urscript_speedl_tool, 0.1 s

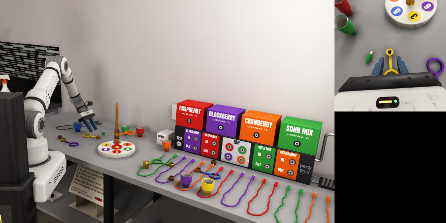R -438 600 1733, 52 82 -23, -40 0 -92, 36. Base. Camera 1518, 1 26 97, 100 -5 0

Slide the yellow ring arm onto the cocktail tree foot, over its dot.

speedl(in_tool([-0.016, -0.001, 0.022, -0.03, 0.00, 0.04]), a=5)
rq_move(172)
set_base([0.000, 0.000, 0.00])
